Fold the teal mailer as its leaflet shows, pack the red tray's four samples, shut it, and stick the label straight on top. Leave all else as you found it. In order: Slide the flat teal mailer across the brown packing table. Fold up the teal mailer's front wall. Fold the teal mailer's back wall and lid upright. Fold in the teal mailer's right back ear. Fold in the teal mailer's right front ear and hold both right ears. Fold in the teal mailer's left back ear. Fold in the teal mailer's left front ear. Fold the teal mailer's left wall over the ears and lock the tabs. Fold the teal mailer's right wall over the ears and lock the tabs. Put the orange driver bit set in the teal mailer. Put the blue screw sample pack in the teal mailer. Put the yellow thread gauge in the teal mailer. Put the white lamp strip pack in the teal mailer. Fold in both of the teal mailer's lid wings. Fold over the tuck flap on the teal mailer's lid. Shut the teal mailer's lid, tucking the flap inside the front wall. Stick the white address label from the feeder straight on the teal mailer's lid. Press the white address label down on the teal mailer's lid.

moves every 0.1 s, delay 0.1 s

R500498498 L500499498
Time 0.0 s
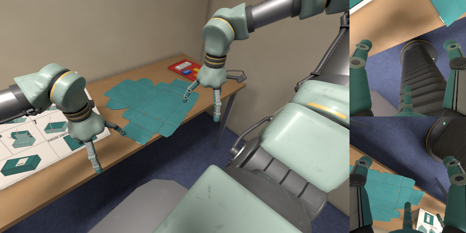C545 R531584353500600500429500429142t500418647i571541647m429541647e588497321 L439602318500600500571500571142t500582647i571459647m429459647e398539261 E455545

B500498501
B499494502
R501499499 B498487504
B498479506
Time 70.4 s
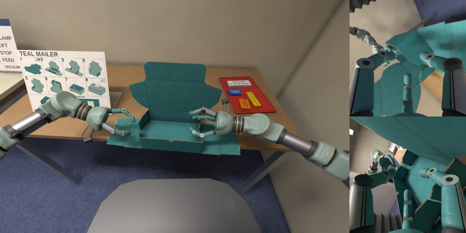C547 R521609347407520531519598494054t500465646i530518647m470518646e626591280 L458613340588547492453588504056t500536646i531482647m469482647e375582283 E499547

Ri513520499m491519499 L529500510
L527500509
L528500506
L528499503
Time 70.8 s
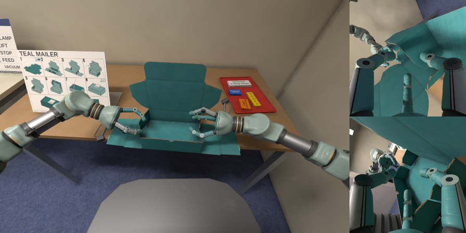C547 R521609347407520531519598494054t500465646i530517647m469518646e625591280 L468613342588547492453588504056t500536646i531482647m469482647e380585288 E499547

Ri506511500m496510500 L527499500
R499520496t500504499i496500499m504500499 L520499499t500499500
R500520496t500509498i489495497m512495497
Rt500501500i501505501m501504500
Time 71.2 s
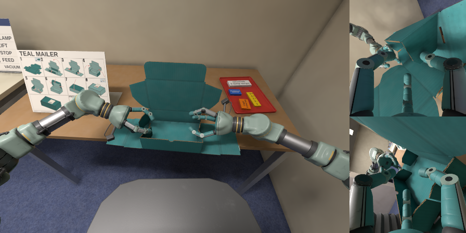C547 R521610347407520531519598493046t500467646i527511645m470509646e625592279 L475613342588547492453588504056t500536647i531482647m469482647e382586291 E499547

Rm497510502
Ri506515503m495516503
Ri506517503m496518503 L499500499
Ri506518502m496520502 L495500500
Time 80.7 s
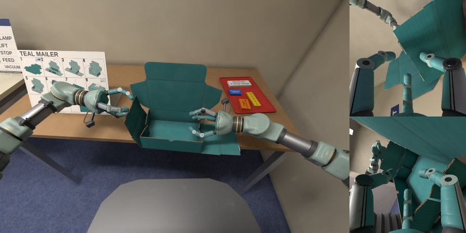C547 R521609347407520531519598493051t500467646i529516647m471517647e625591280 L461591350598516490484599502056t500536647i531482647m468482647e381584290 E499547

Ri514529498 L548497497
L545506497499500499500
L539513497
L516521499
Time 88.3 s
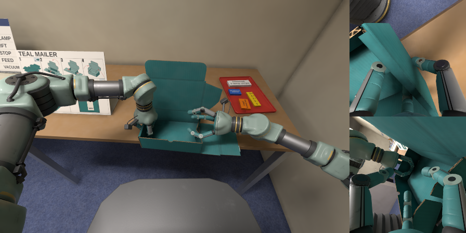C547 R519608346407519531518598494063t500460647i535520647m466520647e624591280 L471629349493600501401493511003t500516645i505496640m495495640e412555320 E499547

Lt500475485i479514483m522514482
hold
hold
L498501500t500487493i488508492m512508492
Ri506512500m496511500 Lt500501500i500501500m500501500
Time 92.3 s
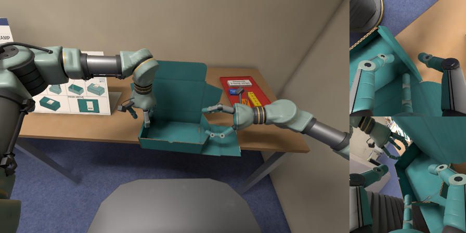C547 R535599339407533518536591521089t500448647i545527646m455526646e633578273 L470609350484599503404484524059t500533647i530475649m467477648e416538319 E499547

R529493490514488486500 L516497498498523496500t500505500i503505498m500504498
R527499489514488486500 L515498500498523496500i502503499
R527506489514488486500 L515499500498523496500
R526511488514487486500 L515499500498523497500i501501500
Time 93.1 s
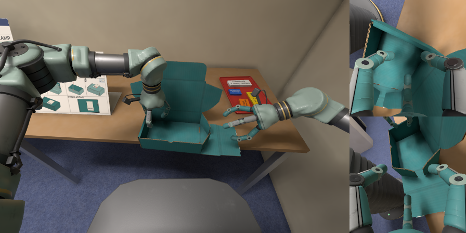C547 R554604332418557507550563559090t500447647i546527646m454526646e638569267 L481609350493600503429493570060t500538647i533481647m467481647e420538321 E499547

R521524487514488486500 L508507500497523496500
R520527488514488486500 L507510501498522497500
R519529488514488486500 L504515501498521497500
R518528488513488486500 L503520501499519497500
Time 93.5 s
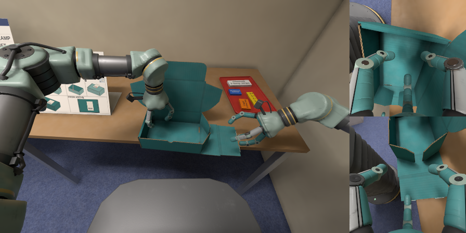C547 R561613329428569507549545575090t500447647i546527646m454526646e640567264 L484612351498600501449498586060t500538647i533481647m467481647e421541321 E499547

R513520491509491490500 L501529500499514498500
R506510494505495494500 L500537499
L500541499
L499539499
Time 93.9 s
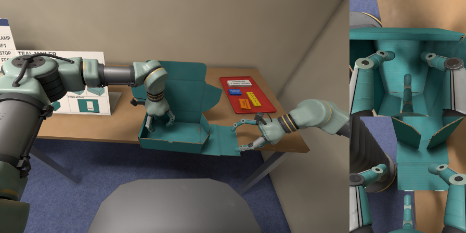C547 R565619327433574507547534582090t500447647i546527646m454526646e640567262 L484621351499600500460500591060t500538647i533481647m467481647e422545322 E499547

L499531499
L499523499
L499513499
hold
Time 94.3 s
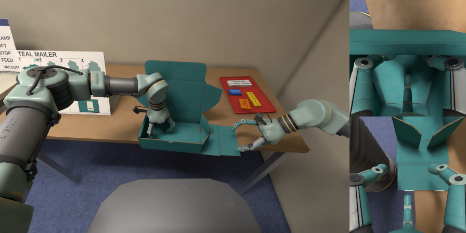C547 R565619327434574507547534582090t500447647i546527646m454526646e640567262 L484630351500600500460500592060t500538647i533481646m467481646e422553323 E499547

L498509499500500500500m500500501
Li499499501
R499499501
hold
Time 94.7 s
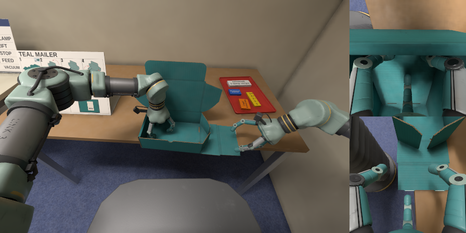C547 R565619327434574507547534582090t500447647i546527646m454526646e640567263 L484631352500600500460500592060t500538646i533481646m467481646e423553323 E499547

hold
Lm499501502
R499499501
Li499499502
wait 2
Li498498502
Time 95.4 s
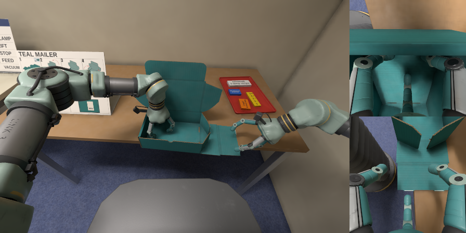C547 R565619327434574507547534582090t500447647i546527646m454526646e640567263 L484630352500600500460500592060t500538646i534482646m468481646e422553323 E499547

hold
Lt500501501
R498506500 Lt500500501
R498518500 Lt500501500i498498501m498500502
R495527500 Lt500501500
R490526501500500499500
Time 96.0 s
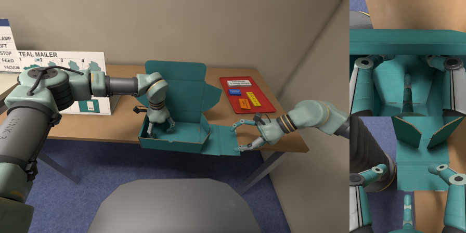C547 R564622328434574507547534582090t500447647i546527646m454526646e640569264 L484630352500600500460500592060t500538647i533481647m468481647e423553323 E499547

R484517501500500497500
R479507502500500495500
R477499501499500491500 Lt500499500
R478493502498500486500 Li497497501m497501501
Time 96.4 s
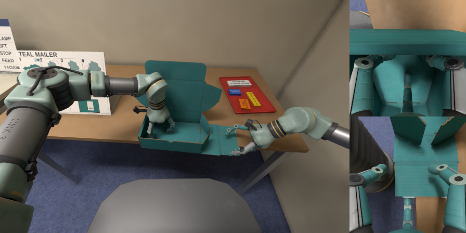C547 R560628328435576507547533582090t500447647i546527646m454526646e638572267 L484630352500600500460501592060t500538647i533481647m468481647e422553323 E499547

R481490502498500481500
R483488503498500479500
R485489507498500478500m501500501e478487544
R485490513498500478500m502499501e472487549
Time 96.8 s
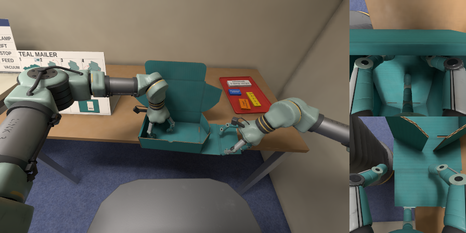C547 R555626328450586505553526581091t500447647i546527646m452527646e634571276 L484630352500600500460500592060t500538647i533481647m468481647e423553323 E499547

R485492519498500477500
R486493523498500477500m505498501 Lm497501501
R487494524497500477500
R488494524497500477500m506498500 Lt500500499
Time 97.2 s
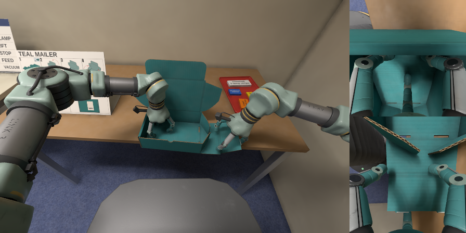C547 R551624334476597503558512580092t500447647i546527646m452527647e621565296 L484630352500600500460500592060t500538647i533481647m467481647e423553323 E499547

R486494520498500481500 Lm496501501
R483494514m506499500
R480494508500499496500
R479494504 Lt500500501
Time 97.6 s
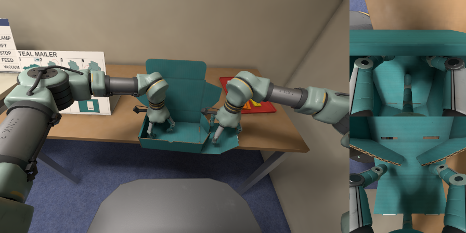C547 R548622340495600500560503580090t500447647i546527646m453526646e612561305 L484630352500600499460501592060t500538646i533481647m467481646e423553323 E499547

R478495502500499502500 Li498497501
R477495502
R479491501500500502500
R484484500
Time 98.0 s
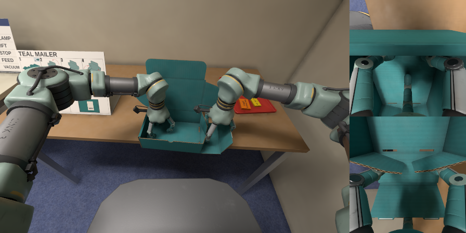C547 R541620342494600501560503580090t500447647i545527646m454528647e606560310 L484630352500600500460500592060t500538647i533481647m467481646e423553323 E499547

R489478500500500504500 Lm497500502
R492476499501499510500m506495500
R494478498501499516500i502499500m506495500
R495480497502499521500m506495500 Lt500501500m497501502
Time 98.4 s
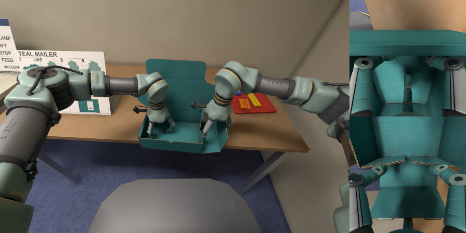C547 R537614342489599502560506580091t500447647i545527646m453529647e608559309 L485630352500600500460500592060t500537647i533481647m467481646e423553323 E499547

R496481497502500523500m506495500
R498482497502500524500i500500501m505494500
R498482497502500525500i499500500
R498483497502500525500m504494500 Li498496501
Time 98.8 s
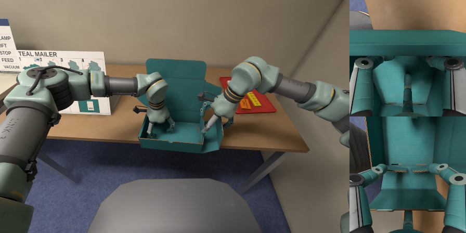C547 R536608341464593504556518581090t500447647i547526647m456528647e617564301 L484630352500600500460500592060t500538647i533481647m467481647e423553323 E499547

R498484498502500525500
R498485498503500525500m502495500
R497486499503500525500
R496487499503500524500m501497500
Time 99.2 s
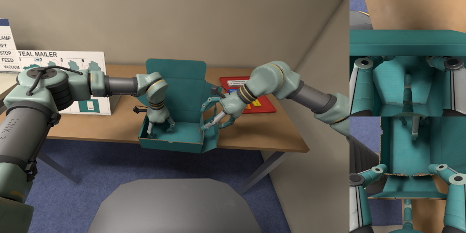C547 R535603340442581506550529581088t500447647i545526646m457525647e622569294 L484630352500600500460500592060t500538647i533481647m467481647e422553323 E499547

R496488500502500524500m500498500
R496489500502500524500
R496490501503500525500
R495492501503500525500m500499500
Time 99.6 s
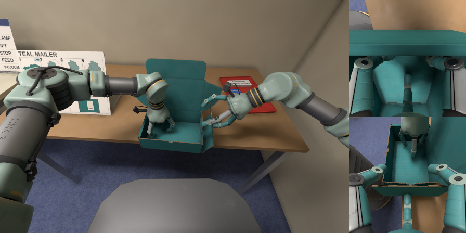C547 R533598340420560508539541583088t500447647i545526646m455524647e627578284 L484630352500600500460500592060t500538647i533481647m467481647e422553323 E499547

R495494501503500525500
R496495500503500524500m500501500
R496497500502501524500
R495498500502500524500m500502500
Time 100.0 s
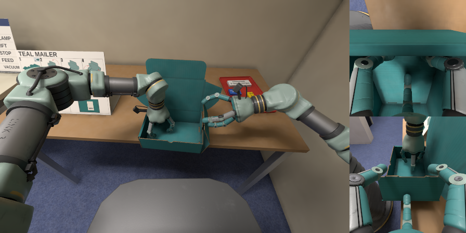C547 R532595341407535510527547584089t500447647i545526646m455524647e627588278 L484630352500600500460500592060t500538647i533481647m467481647e422553323 E499547

R495499501502500521500
hold
R498499500m500501500
hold
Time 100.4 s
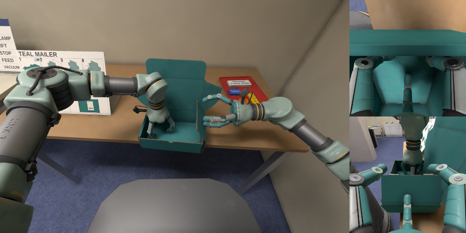C547 R530594341402514511516550585089t500447647i545526646m455525647e624596275 L484630352500600500460500592060t500538647i533481647m467481647e422553323 E499547

Rm500502500
hold
Lt500499500m496501501
hold
R499500500m499501500
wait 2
R503520500
R507539500500500498500m498502500
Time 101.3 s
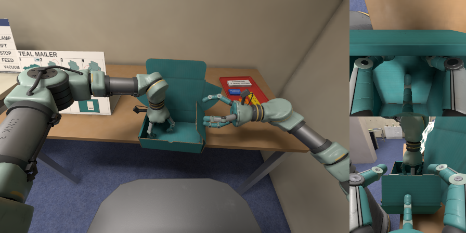C547 R531594341402514511516550585089t500447647i545526646m455526646e624596275 L484630352500600500460500592060t500538647i533481646m467481646e423553323 E499547

R506552499499500496500m497502501
R501548499499500493500
R497533499
hold
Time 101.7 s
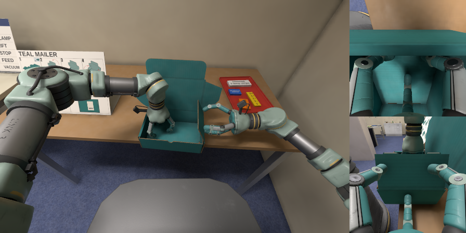C547 R532610341402519510519549585090t500447647i546526646m454527647e623600273 L484630352500600500460500592060t500538647i533481646m467481646e423553323 E499547

Ri500501500m500499499
Rt500504500i495499500m502498499
Rt500512500i489495500m509494499
Rt500512500m510494500 Lt500500499
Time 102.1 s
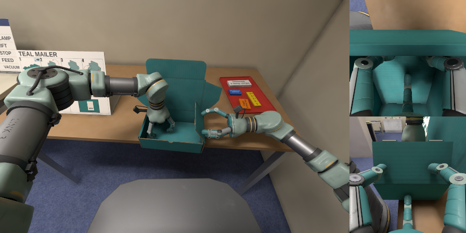C547 R532612341403520511519549585090t500447647i547526646m454527647e622601273 L484630352500600500460500592060t500538647i533481646m467481646e423553323 E499547

Rt500512500i489494500m511494500 Lm496501502
Rt500511500i489495500m510494500 Li499496501
Rt500505500i491495500m510494500 Lt500500501
Rt500505500i496498500m504497500
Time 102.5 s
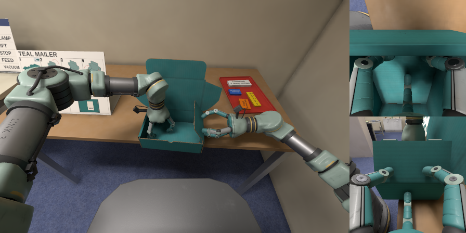C547 R532613341403520511520549585064t500462647i535520646m464521647e622601272 L484630352500600500460500592060t500538646i533481646m467481646e423553323 E499547

Ri496498500m505497500 Lm496501502
Rt500503499i497499499m504498499
Rt500509497i488493496m513493496
Rt500512496i485491494m517490494
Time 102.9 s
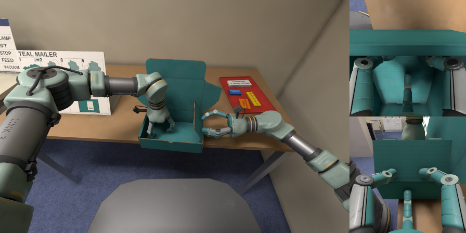C547 R532613341403521511520549585052t500468646i529517646m468518647e623600273 L484630352500600500460500592060t500538647i533481646m467481647e422553323 E499547

Rt500507498i491495497m511494497 Lt500501500
Rt500495501i504502502m498501501 Li498496501
Rt500488503i512508505m489506504
Rt500489503i512507504m487507504
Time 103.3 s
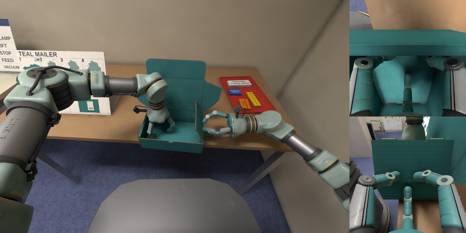C547 R532612341403520510519549585034t500473644i521512644m479512643e622601273 L484630352500600500460500592060t500538647i533481646m467481647e422553323 E499547

Ri510506503m488507504
Ri508505501m491505502
Ri506504501m493504501
R497500500500500499500m495503501 Lm495501502
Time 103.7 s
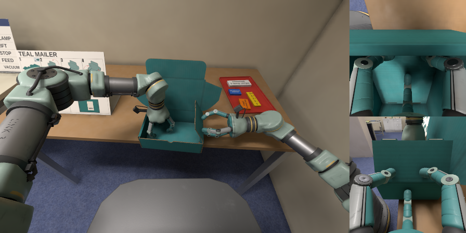C547 R532612341403520511520549585058t500465647i533518647m467519647e622600273 L484630352500600500460500592060t500538647i533481646m467481647e422553323 E499547

R496501501500500494500
R494503501499500489500m499501501
R492505501498500485500i501502501
R492507501498500483500i500502501m501499500
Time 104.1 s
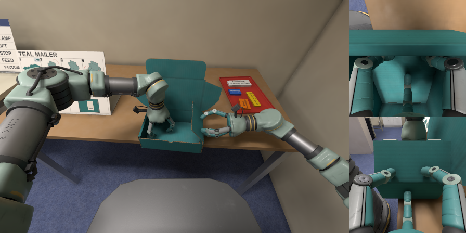C547 R531613341405529510524548584061t500464647i534518647m465520647e623597275 L484630352500600500460500592060t500538647i533481646m467481647e422553323 E499547

R491509501498500482500t500503499i496500499m504498498
R492511500498500483500t500507498i490496497m509495497
R494510500499500488500t500511497i486494496m513493496
Ri486494496m512493497
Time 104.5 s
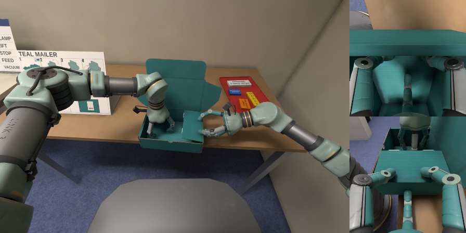C547 R530616341411545509532545584055t500465646i532517646m470518645e624593279 L484630352500600500460500592060t500538647i533481646m467481647e422553323 E499547

Ri490496498m509494499
Rt500505499i494499499m505497500 Lm495501501
Rt500503499i497501500m502498500
Rt500502500i499502501m501499501 Lt500500499
